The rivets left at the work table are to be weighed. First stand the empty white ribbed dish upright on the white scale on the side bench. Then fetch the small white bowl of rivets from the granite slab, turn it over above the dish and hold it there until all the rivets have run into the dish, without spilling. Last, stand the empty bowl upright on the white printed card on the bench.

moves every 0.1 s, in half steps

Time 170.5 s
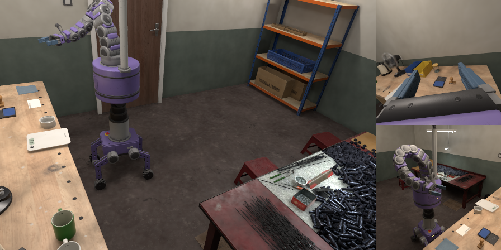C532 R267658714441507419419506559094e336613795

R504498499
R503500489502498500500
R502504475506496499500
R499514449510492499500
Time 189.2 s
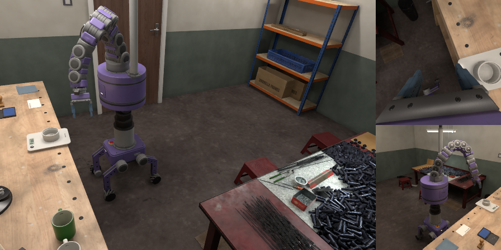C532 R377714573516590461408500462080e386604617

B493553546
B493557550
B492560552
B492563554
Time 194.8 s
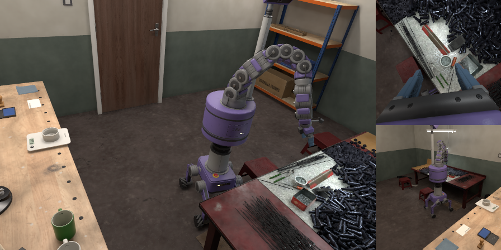C532 R715734590542590504510500400080e677623613

R502530493500496498506
R507554488501494498500
R513574484501490496506
R514588482501488496500
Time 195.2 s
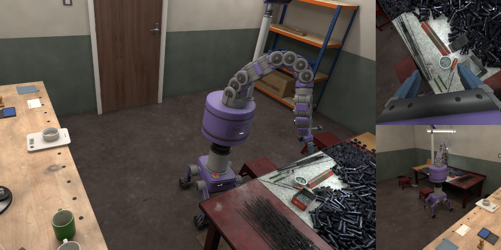C532 R717748587543590508516501401090e681633606

R513592480499488496504
R512596482499490496500e513598453
R514594484500490494500
R515594486500488494500
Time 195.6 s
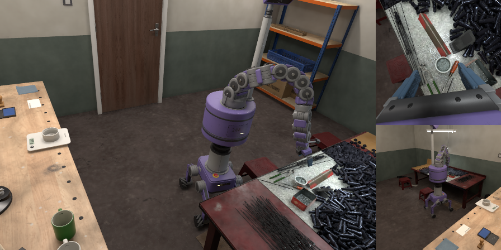C532 R720769583545589512524501403094e683653594

R515594488500488494500
R514596490500488494500
R514592490499490494500
R511582495499492496500
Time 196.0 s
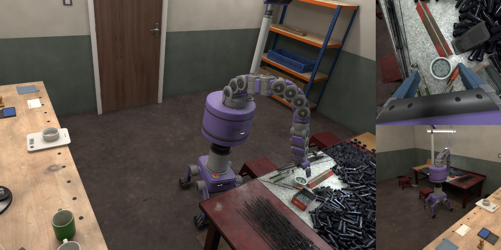C532 R724790581546587517532501405094e681674581

R510568498499492496500
R506546499
R506524499
hold
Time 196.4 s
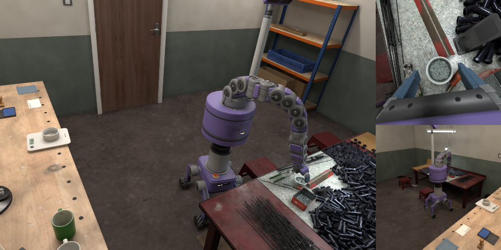C532 R725799581547587518535500406094e680686575

hold
R498496499
hold
R500498500
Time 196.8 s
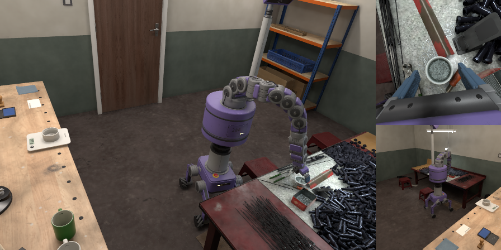C532 R725800581547587518535500406094e680687575

R502504501
R505514503
R507526504
R509534504
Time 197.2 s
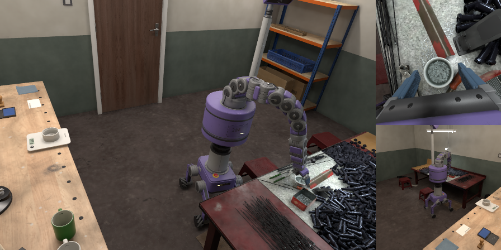C532 R727804581547587517535500406094e680690575

R505534505
R501528504
R500518502
R500512502
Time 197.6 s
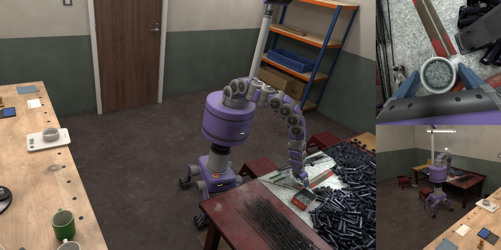C532 R728810581547587518535500406094e680697574

hold
hold
hold
R499498502500500500472
hold
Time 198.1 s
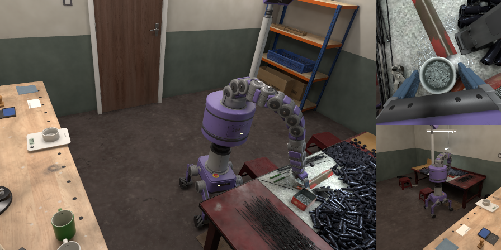C532 R728811581547587518535500406090e680699573

hold
hold
hold
hold
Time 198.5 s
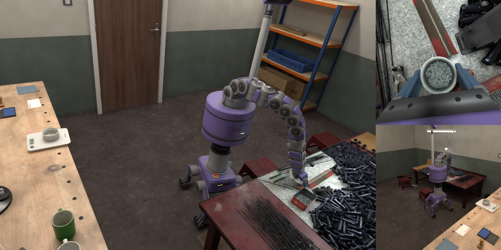C532 R728811582547587518535500406081e680699574

hold
R498494500
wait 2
R499494502
hold
R498494500
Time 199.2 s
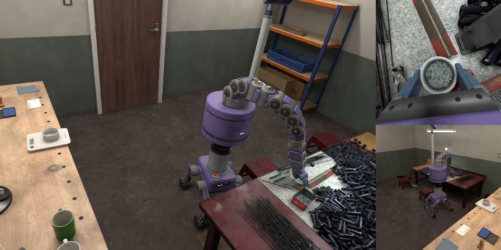C532 R728811582547587518535500406081e680699574

R498492500
R496480501
R496462501
R494432500500502498500
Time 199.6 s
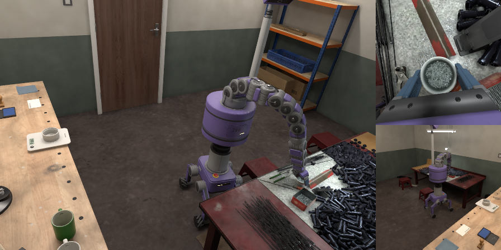C532 R728806581547587517535500406081e680695574

R487406497
R477394491500504500500
R479392489500504500500
R472392489500504500500
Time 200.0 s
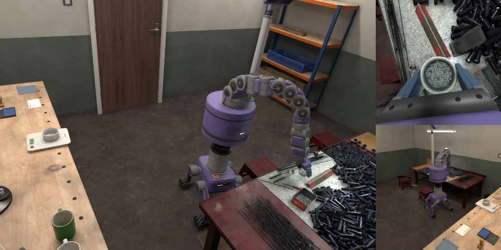C532 R724784579548586516532499405081e681674580

R467394484500506500500
R462398481500506500500
R457402478500506502500
R456400474502506500500
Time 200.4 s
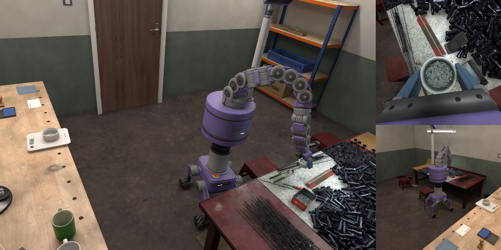C532 R716763574548587513527500404081e678653584

R448404474500504500500
R447408470500504500500
R445408469500506500500e464430511
R440412468500506500500
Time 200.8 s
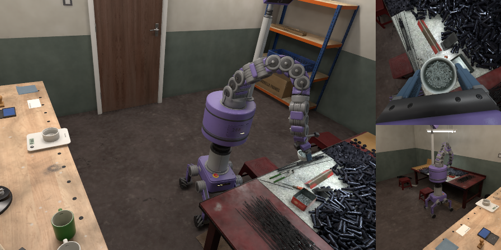C532 R705743568549587511523499403081e669636585

R440412466500506500500
R439414464500506500500
R435418463500506500500
R435420465500506500500e455450503
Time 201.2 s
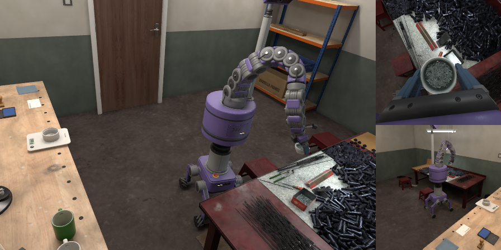C532 R692725560550586509519500402081e659621586

R438428468e460458504
R450444476500504500500
R467466486
R483482492
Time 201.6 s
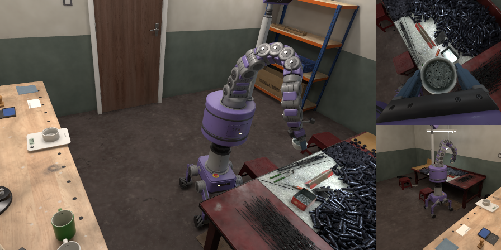C532 R684716555550586508517500401081e652614587

hold
hold
hold
hold
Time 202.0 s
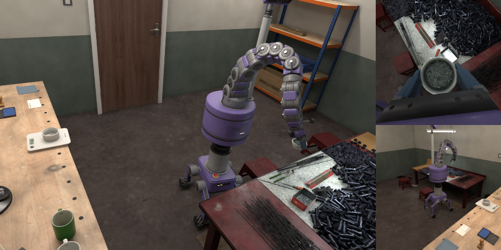C532 R683716555550586508517500401081e651614587

B500498499
B502495494
B504490487
B505484480
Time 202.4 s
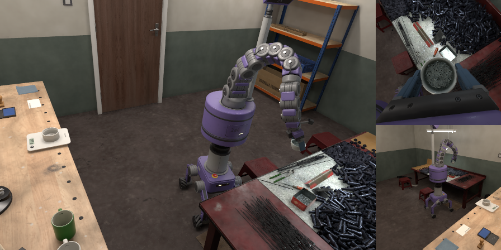C532 R679716551549587507514500401081e648614584

B506479474
B508474468
B510469461
B511464455
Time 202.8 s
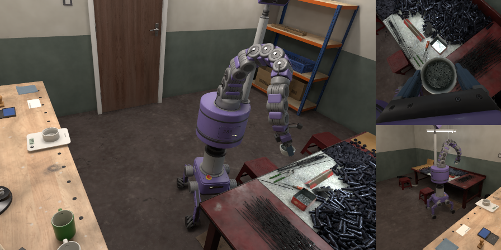C532 R657716536550586502504500400081e631613573

B512460450
B513456444
B514452439
B515448435
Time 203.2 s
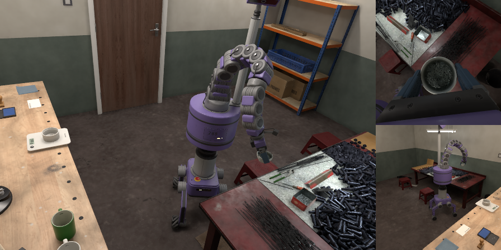C532 R618716516550586493486500401081e601614558

B516444430
B517441427
B517438423
B517436420
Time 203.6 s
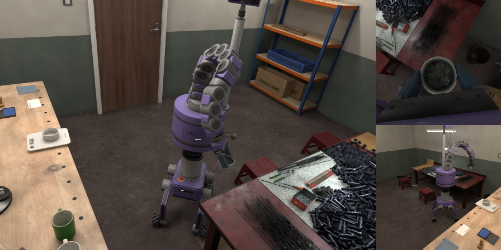C532 R564716501547586482465500406081e557613546

B517434418
B518433417
B518432415
B518431414
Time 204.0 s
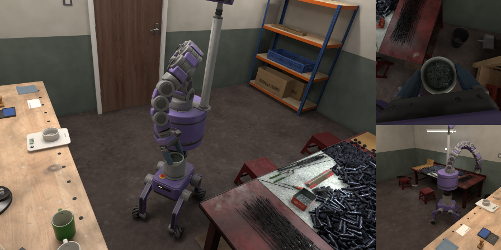C532 R500716500541586471442500418081e506613544

B518431415
B518432416
B518433416
B518434417
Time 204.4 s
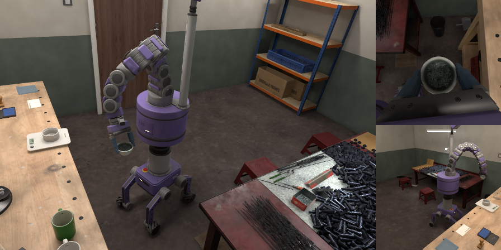C532 R437715514533586462424500435081e454614556

B517436419
B517438422
B516440425
B516442429
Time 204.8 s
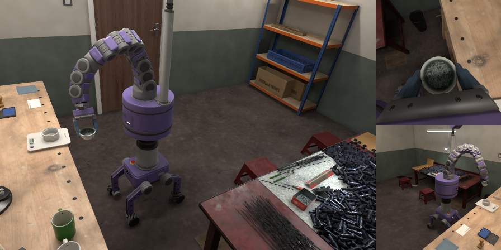C532 R386716541523586455411500455081e411614578

B515446433
B514450437
B513454442
B513458447
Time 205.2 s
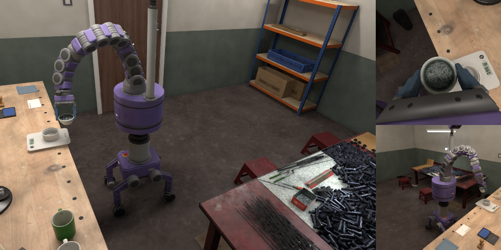C532 R350715570514586452404500472081e381614603

B512462453
B510467459
B508472465
B507477471
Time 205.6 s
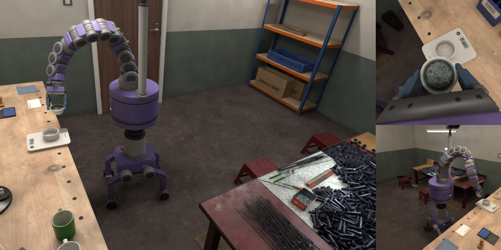C532 R329715593508586450401500484081e363614622

B506483477
B504488484
B502493491
hold
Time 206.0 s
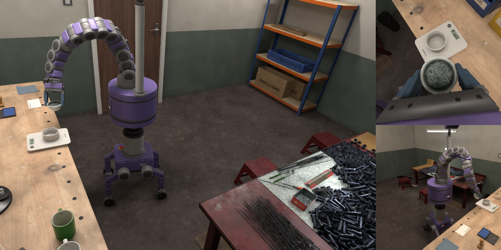C532 R323715601506586450401500488081e357614631

hold
hold
hold
hold
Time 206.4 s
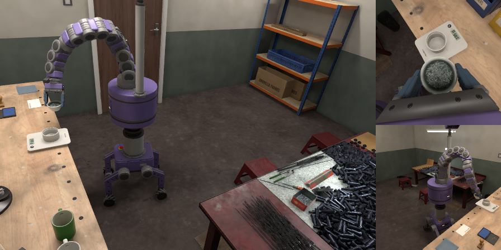C532 R323716600506586450401500488081e357614631

hold
R500498500502496501500
R496500493507492502500
R492502484512486507500
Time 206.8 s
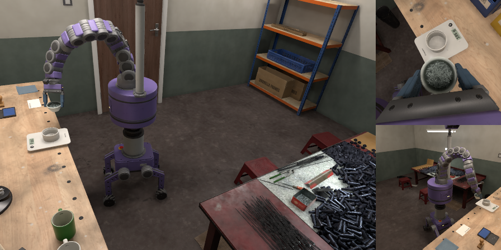C532 R323716599507588454401499484081e357614629

R490504476515478511500
R489508474519476510500
R489508474519474510500
R491510473519474510500
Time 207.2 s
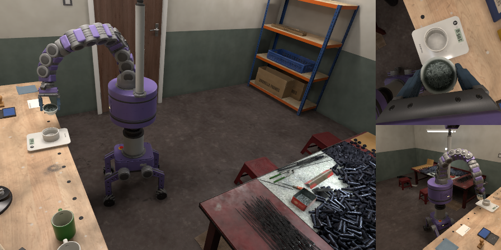C532 R320719592508595469407496465081e359618622

R493510471519474512500
R491510471519474512500
R491510471519474510500e480508478
R493510473519474510500e473508476
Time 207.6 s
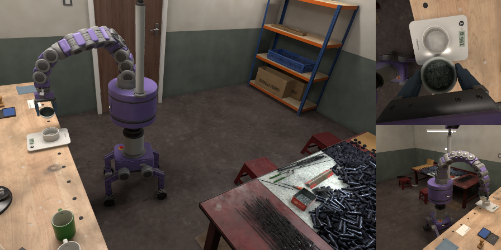C532 R318722585505599485416496446081e358622616

R495512470519474512500e485518473
R497512474519476512500e491522473
R502510477517478510500e491522471
R504508484512482507500e495518479
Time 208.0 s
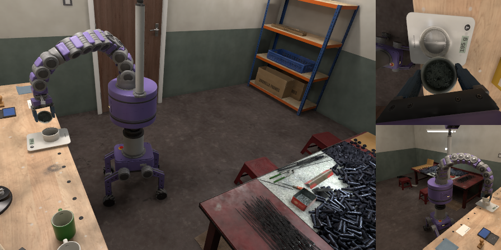C532 R317726579499600499427499432081e356626610

R504502493507488504500e496508484
R506500500
R505498503
R503494503500500502500
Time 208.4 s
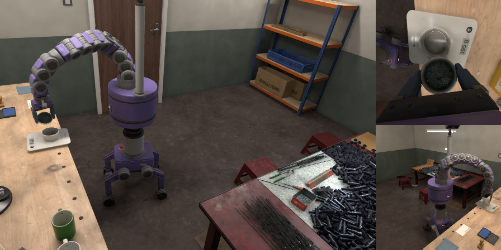C532 R318727578498600502429499429081e356627608

hold
R503496503
hold
hold
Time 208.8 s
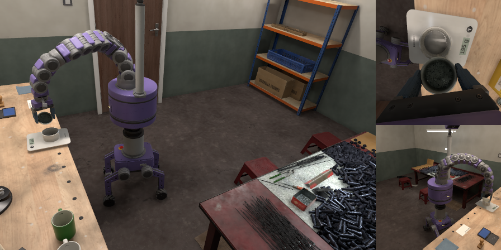C532 R318727579497600502429499429081e357627608

hold
R500494502504498501500
R500496500510494506500
R499498496514490513500e510510475
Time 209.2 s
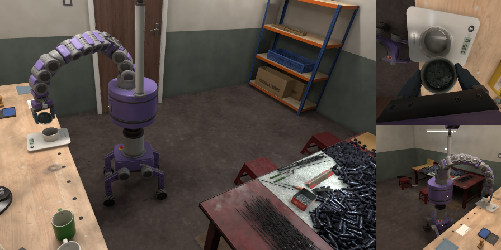C532 R317727578494600507432501427081e357628607

R499498494518486520500e526510464
R500500492519484526500e538512455
R498500492520484528500e541518459
R500500492520484528500e542524462
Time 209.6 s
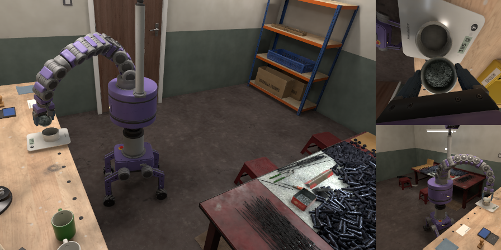C532 R317728576475595519440500420081e364631599

R500500492520482528500e544526464
R502500493520482528500e547528465
R505498495518484529500e547528465
R507496494515488527500
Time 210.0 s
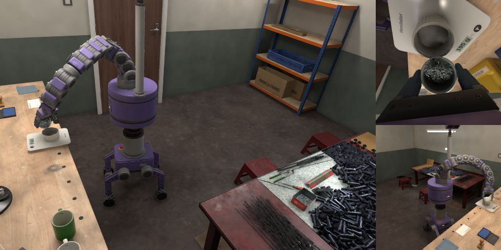C532 R317729575453584528450501413081e375636592

R507494496513492526500e537530476
R508494498512496524500e530528474
R508494500511500520500e522522474
R506492499509500518500e517522477
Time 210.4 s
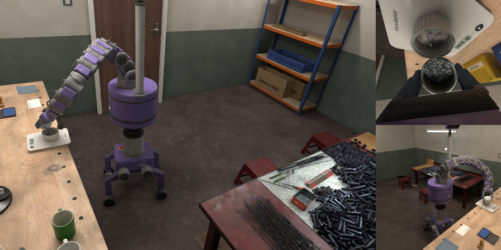C532 R318729574440573533452501412081e382641587

R506494499509500518500e515526480
R508496498509500518500e514528476
R508496498509500518500e513532478
R508494500509500520500e514536484
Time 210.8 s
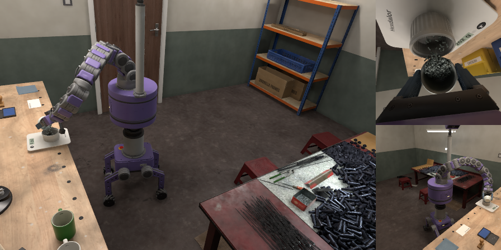C532 R319729573431561538452500412081e386646583

R506494500509500518500e509536487
R508494500511500518500
R506494500511500518500e510534481
R506494499509500518500
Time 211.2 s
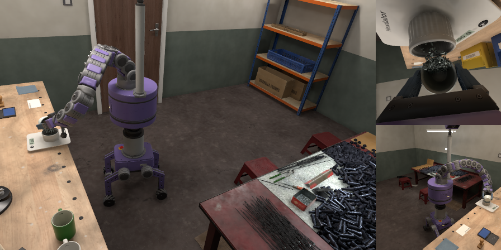C532 R320728572423548542452500412081e389653580

R508494500511500518500
R508496500511500518500
R508494500509500520500
R506496499512500522500e506550482
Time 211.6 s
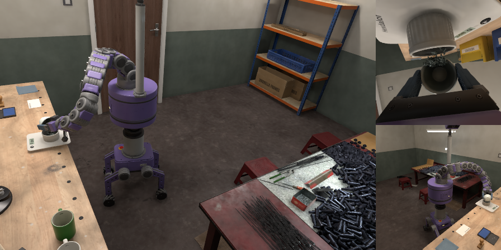C532 R321728572417534545452500412081e391661579

R506498500514500523500
R510492498515500527500e509562479
R512490497513498528500e515558478
R510484498510500522500e515540480
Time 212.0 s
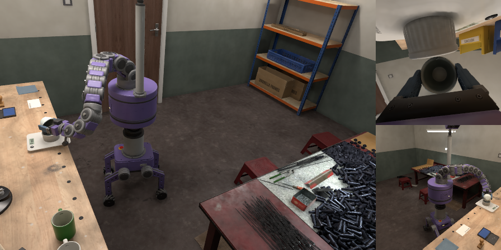C532 R323727571413513547452501412080e393672574

R508484498508500515500e513526484
hold
R503492503
hold
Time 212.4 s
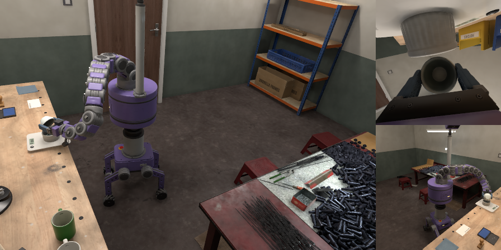C532 R323726571413508548452501412080e395675573

hold
R501488504496502499500
R498476509489504497500e502466493
R489460523480508495500
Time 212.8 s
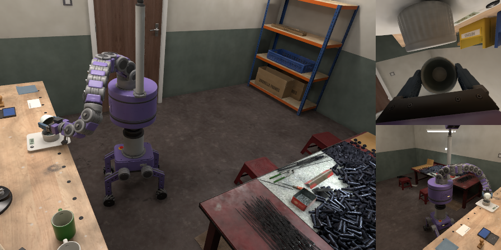C532 R323723572414511549450497413080e395671572

R482452536473512490500
R471456549468516489500
R465464556466516490500
R462472561466516488500
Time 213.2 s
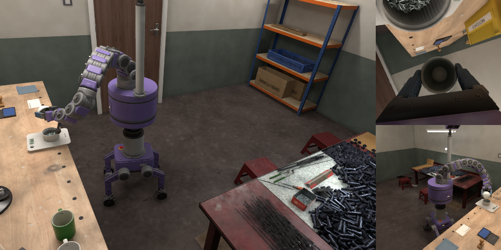C532 R316715582421530554440481422080e392652576

R463478563466516488500
R460484562466516490500
R461488564466516490500
R460490562464514489500
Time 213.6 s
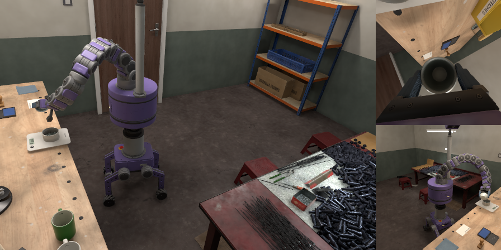C532 R307712595431550552430468436080e383637584

R461494564466514488500
R461496564466514490500
R461498564466516490500
R461496564466516490500
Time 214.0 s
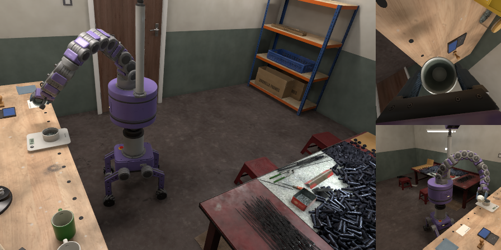C532 R298712609441567545420460454080e371625597

R460500560466514488500e424454573
R460502562466514488500e421458580
R461504564466516490500e423464588
R458504560466516490500e424472592
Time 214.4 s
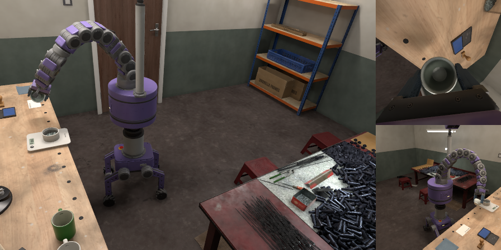C532 R289714622452582532413458475080e356615614

R460506560466514490500
R459508558466514490500
R460508560466516490500
R457510558465516490500
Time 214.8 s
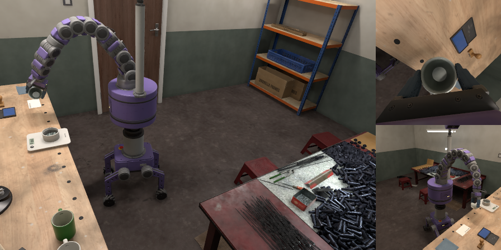C532 R280717634462591515408462495080e340611636

R459512558466514490500
R461514557466514490500
R461514556466514490500
R461518556466516490500
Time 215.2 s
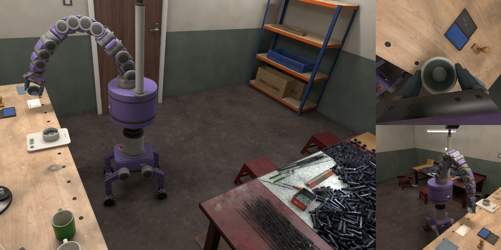C532 R271720646470595495405471514080e328615664

R462522555466516488500
R460526554466516490500
R461528551466516490500e478564566
R465532550468514489500e474564544
